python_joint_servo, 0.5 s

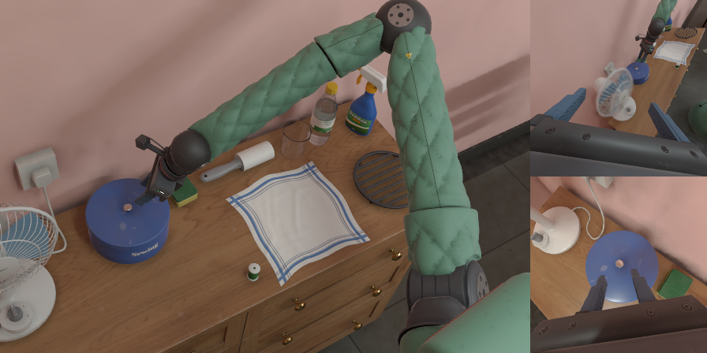R joints -37 119 19 120 -107 38 54, 736 -440 181, 50 5 -86, 10 -100 -1, 43. L joints 78 24 -39 81 102 -87 116, 889 31 528, 3 -82 -57, -86 27 -43, 110. Torso joints 658. Camera 404 420 1476, 5 -61 -79, -96 -23 12
right.servo_j([-0.649, 2.081, 0.338, 2.086, -1.865, 0.670, 0.946])
right.gripper.move(0.043)
left.servo_j([1.358, 0.414, -0.673, 1.419, 1.773, -1.522, 2.024])
left.gripper.move(0.110)
torso.move(0.658)

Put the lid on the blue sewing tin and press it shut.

finish()
